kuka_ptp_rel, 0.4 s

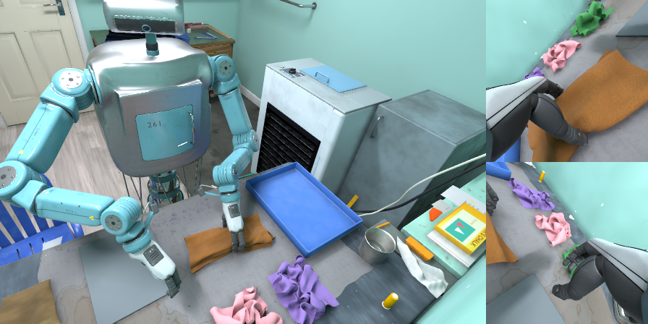R joints 64 42 -68 96 47 -60 34, 568 -182 97, -1 0 -100, 94 34 -1, 45, tips 15 17 124, 21 77 125, 4 77 125. L joints 31 15 -46 102 4 -80 43, 488 71 17, -1 0 -100, -99 11 1, 82, tips 15 2 125, 21 -96 126, 4 -96 126. Torso joints 318. Base. Camera 945 -253 814, -62 46 -64, 53 84 9

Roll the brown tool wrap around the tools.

R: GRIP(45.5)
L: PTP_REL {A1 3.56, A2 -2.09, A3 1.58, A4 -3.68, A5 5.75, A6 -5.32, A7 -2.81}
L: GRIP(66.6)
L: SET_thumb({thumb_x 0.0, thumb_y 4.2, thumb_z -1.0})
L: SET_index({index_x 0.1, index_y -2.8, index_z -0.9})
L: SET_middle({middle_x -1.0, middle_y -1.7, middle_z -0.1})
